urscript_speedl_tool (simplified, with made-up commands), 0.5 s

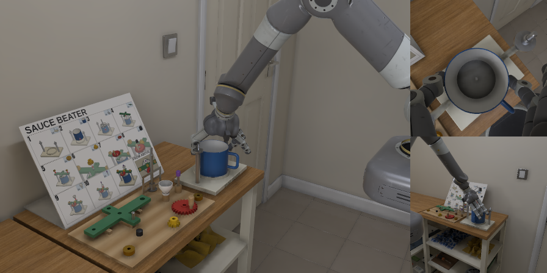R 45 559 1272, -14 87 48, 95 -1 30, 103, tips 0 -67 176, 30 112 167, 0 59 178, -30 112 167. Camera 669, 1 38 93, 100 -3 0

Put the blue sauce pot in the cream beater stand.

speedl(in_tool([-0.002, -0.003, -0.002, -0.14, -0.01, 0.25]), a=5)
rq_move(108)
set_thumb([0.000, 0.000, 0.000])
set_index([0.000, -0.020, 0.010])
set_middle([0.000, 0.000, 0.000])
set_ring([0.000, -0.020, 0.012])
